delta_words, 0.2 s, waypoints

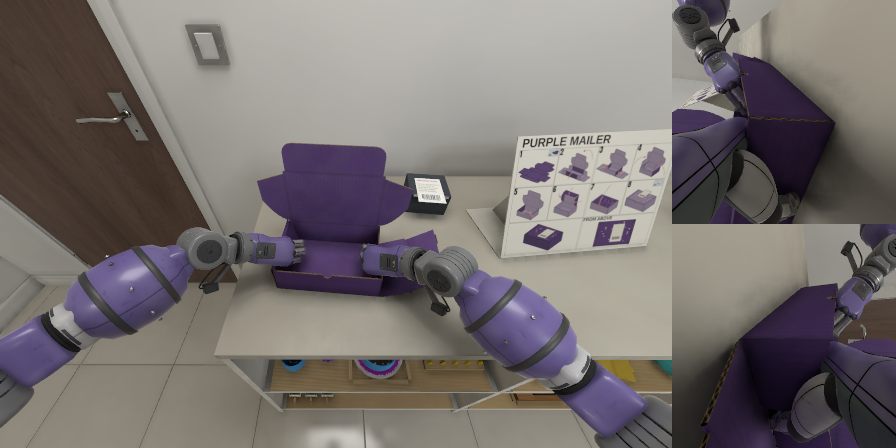R 100 503 370, 4 68 73, -100 3 3, 0, tips 16 39 124, 21 51 126, 3 50 125, -12 49 121. L -126 500 385, 7 73 68, -99 -2 12, 17, tips 17 -34 122, 22 -68 125, 4 -65 124, -13 -64 120. Base. Head 0 46. Camera 523, 0 72 70, 100 0 0

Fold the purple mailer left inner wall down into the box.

R right 2 down 11 tipaway 1 ccw 1t503529487i499483493m501495497r500498499 L left 3 down 3 away 1 tipaway 7 close 16t501477490i499520494m501508498r501502500 E500500
